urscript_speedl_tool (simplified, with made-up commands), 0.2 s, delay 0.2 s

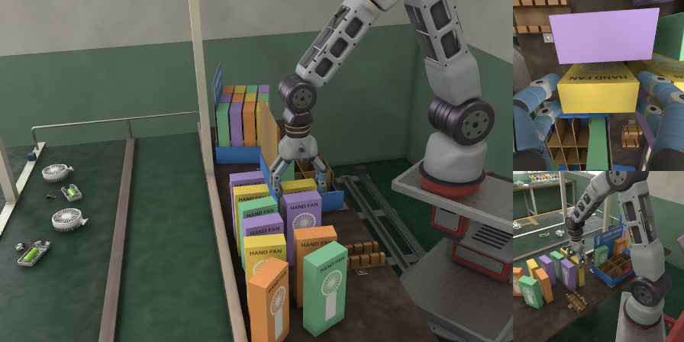R 82 652 1119, 1 100 0, -98 1 -17, 90, tips 18 -53 146, 18 53 146, -18 54 146, -18 -53 146. Base. Camera 834, -2 47 88, 100 4 0

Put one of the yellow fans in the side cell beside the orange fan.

speedl(in_tool([0.000, 0.000, 0.000, 0.00, 0.00, 0.00]), a=5)
rq_move(113)
set_thumb([0.000, 0.035, 0.000])
set_index([0.000, -0.056, -0.001])
set_middle([0.000, -0.052, -0.001])
set_ring([0.000, 0.048, -0.001])
set_base([0.000, 0.000, 0.00])
